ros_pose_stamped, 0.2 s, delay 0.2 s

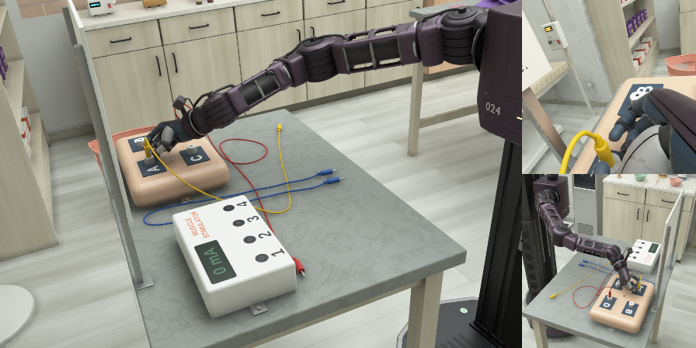R 681 -476 89, 82 1 -57, -1 -100 -4, 13, tips 15 21 90, 14 58 92, 6 37 61, -8 34 54, -18 33 49. Base. Camera 879 560 582, -36 -79 -49, -89 46 -9
pose: {position: {x: 0.6806, y: -0.4761, z: 0.0891}, orientation: {x: -0.885, y: 0.014, z: -0.465, w: 0.014}}
gripper: {position: 0.0135}
thumb: {thumb_x: 0.0145, thumb_y: 0.0212, thumb_z: 0.0901}
index: {index_x: 0.0141, index_y: 0.0576, index_z: 0.0916}
middle: {middle_x: 0.0056, middle_y: 0.0370, middle_z: 0.0613}
ring: {ring_x: -0.0081, ring_y: 0.0338, ring_z: 0.0535}
little: {little_x: -0.0176, little_y: 0.0331, little_z: 0.0485}
base: {forward: 0.0000, left: 0.0000, turn_left: 0.000}

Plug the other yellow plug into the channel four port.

pose: {position: {x: 0.6358, y: -0.4770, z: 0.1174}, orientation: {x: -0.885, y: 0.014, z: -0.466, w: 0.015}}
gripper: {position: 0.0136}
thumb: {thumb_x: 0.0138, thumb_y: 0.0206, thumb_z: 0.0898}
index: {index_x: 0.0148, index_y: 0.0578, index_z: 0.0912}
middle: {middle_x: 0.0056, middle_y: 0.0371, middle_z: 0.0618}
ring: {ring_x: -0.0081, ring_y: 0.0344, ring_z: 0.0546}
little: {little_x: -0.0173, little_y: 0.0332, little_z: 0.0493}
base: {forward: -0.0002, left: 0.0001, turn_left: 0.000}
